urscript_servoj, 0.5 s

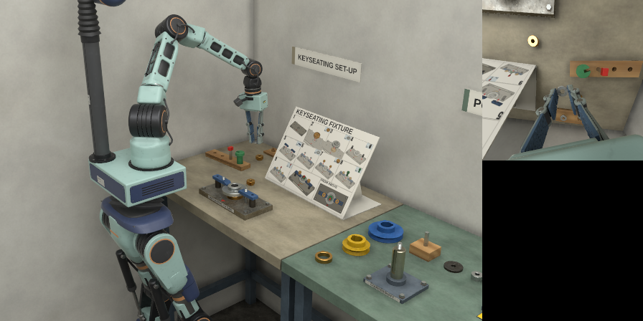R joints -45 46 -48 95 36 55 -35, 552 92 131, 3 -6 -100, -35 94 -7, 25. Torso joints 426. Base. Camera -878 -1655 988, 56 73 -39, 79 -62 -1
servoj([-0.7863, 0.7946, -0.8381, 1.6640, 0.6245, 0.9538, -0.6119])
rq_move(209)
set_torso([0.426])
set_base([0.000, 0.000, 0.0000])

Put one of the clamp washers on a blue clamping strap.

servoj([-1.0051, 0.7386, -1.1345, 2.0179, 0.7568, 0.9638, 0.1211])
rq_move(228)
